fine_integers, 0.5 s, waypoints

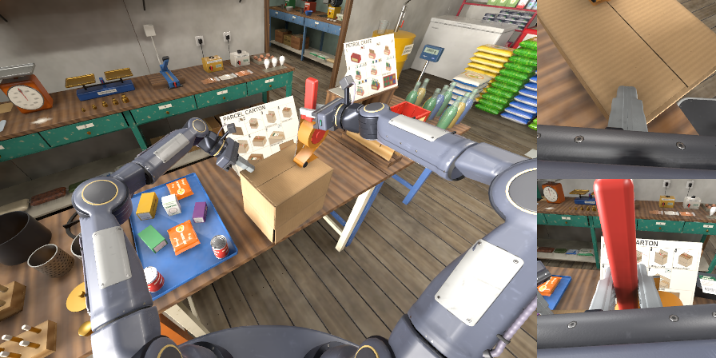R 693 -121 1265, 76 59 -25, 63 -77 10, 22. L 634 65 1069, -1 -74 -67, -100 2 0, 0. Base. Head 0 45. Camera 55 0 1594, 71 0 -71, 0 -100 0
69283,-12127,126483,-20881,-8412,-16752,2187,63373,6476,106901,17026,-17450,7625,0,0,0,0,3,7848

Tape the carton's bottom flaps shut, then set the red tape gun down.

60567,-1331,126021,-20972,-10801,-18401,0,63340,6472,105855,17118,-17466,7531,0,0,12,-2,-5,7847
